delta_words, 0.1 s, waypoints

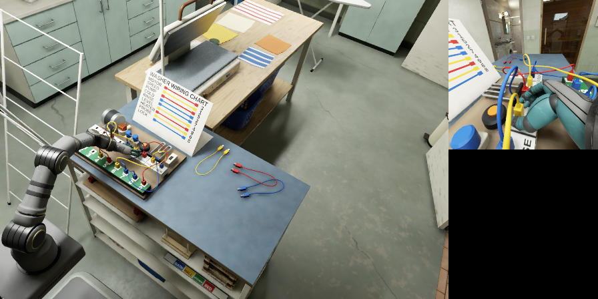R -290 1189 1048, 44 67 60, 80 1 -60, 28, tips 13 19 104, 18 60 106, 4 59 105. Base. Camera 2156, 9 73 68, 99 -12 0

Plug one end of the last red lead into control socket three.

R right 0 tipaway 0 open 3t499499500i500502500m500502500 B500500500
